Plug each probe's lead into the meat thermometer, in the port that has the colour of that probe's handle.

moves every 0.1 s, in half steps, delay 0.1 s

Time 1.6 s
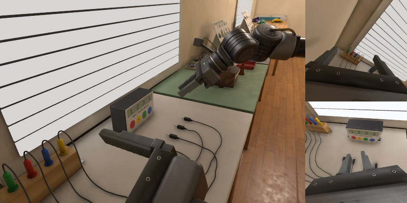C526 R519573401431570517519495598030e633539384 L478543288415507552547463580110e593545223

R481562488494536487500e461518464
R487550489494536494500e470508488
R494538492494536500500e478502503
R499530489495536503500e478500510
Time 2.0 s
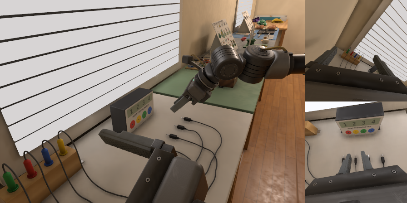C526 R516584399441575529542498591030e626542380 L478543288415507552547463580110e593545223

R504522487497528503500e484498512
R507518483e493496510
R507512485e498496512
R503508490e499494516
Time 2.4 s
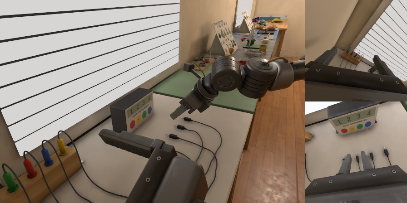C526 R517588395444575535553500585030e624541382 L478543288415507553547463580110e593545223

R501504496e498496514
hold
hold
R498506499498500499496
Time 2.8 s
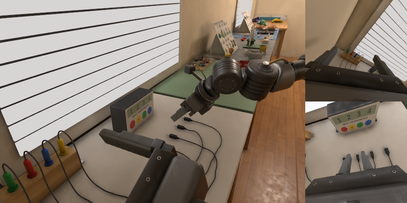C526 R517588395444575535553500585030e624541384 L478543288415507553547463580110e593545223

R494538498493498489500e482498511
R490574499486498477500
R491592503484496472500
R494590498485496476500
